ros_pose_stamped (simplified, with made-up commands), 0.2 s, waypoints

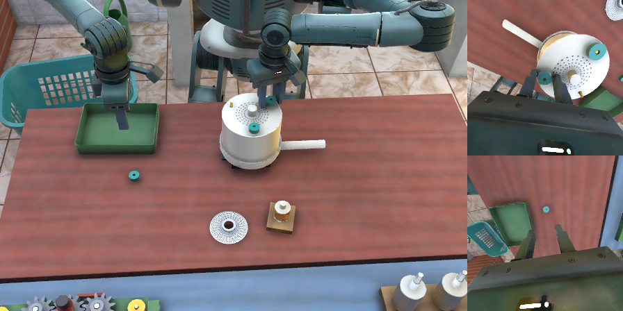R 454 -236 227, -1 0 -100, 98 20 -1, 41. L 317 75 174, 1 0 -100, 45 -89 0, 33. Base. Camera 1194 72 1053, -62 -6 -78, -11 99 1
right_pose: {position: {x: 0.4535, y: -0.2357, z: 0.2266}, orientation: {x: -0.631, y: -0.775, z: 0.003, w: 0.002}}
right_gripper: {position: 0.0406}
left_pose: {position: {x: 0.3170, y: 0.0754, z: 0.1741}, orientation: {x: -0.973, y: -0.230, z: -0.005, w: 0.001}}
left_gripper: {position: 0.0333}
base: {forward: 0.0000, left: 0.0000, turn_left: 0.000}

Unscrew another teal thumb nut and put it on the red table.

right_pose: {position: {x: 0.4535, y: -0.2357, z: 0.2263}, orientation: {x: -0.630, y: -0.776, z: 0.004, w: 0.002}}
left_pose: {position: {x: 0.3165, y: 0.0755, z: 0.1740}, orientation: {x: -1.000, y: 0.022, z: -0.001, w: 0.001}}
